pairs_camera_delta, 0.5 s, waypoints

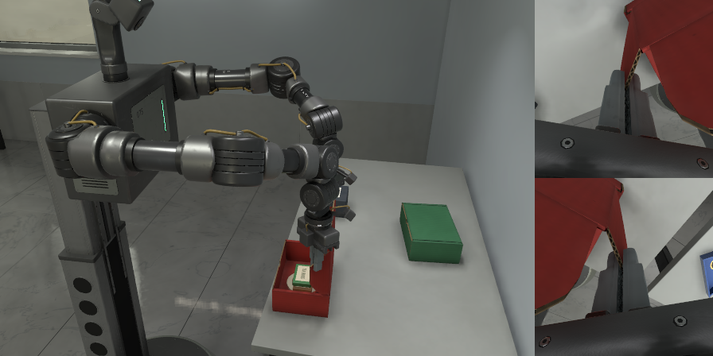R 124 221 1182, 1 90 44, 54 37 -76, 2. L 176 92 1428, 2 88 48, -81 30 -51, 2. Base. Camera 935, -2 -89 -46

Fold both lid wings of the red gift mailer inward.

R: position x=-15 y=-11 z=+29 rotation rx=+2.1 ry=+35.5 rz=+14.1 grip=-2 | L: position x=-25 y=+14 z=-19 rotation rx=-3.2 ry=-32.6 rz=-19.9 grip=-2 | base forward=+0 left=+0 turn_left=+0.0
